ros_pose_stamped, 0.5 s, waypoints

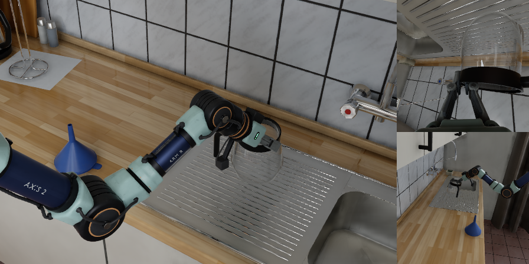R 611 -252 158, 66 -36 -66, 36 92 -15, 7. Base. Camera -257 -562 886, 68 40 -61, 53 -85 3
pose: {position: {x: 0.6110, y: -0.2515, z: 0.1585}, orientation: {x: 0.139, y: 0.901, z: -0.142, w: 0.386}}
gripper: {position: 0.0068}
base: {forward: 0.0000, left: 0.0000, turn_left: 0.000}

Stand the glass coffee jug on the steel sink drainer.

pose: {position: {x: 0.6031, y: -0.2606, z: 0.1337}, orientation: {x: 0.152, y: 0.900, z: -0.142, w: 0.383}}
gripper: {position: 0.0000}
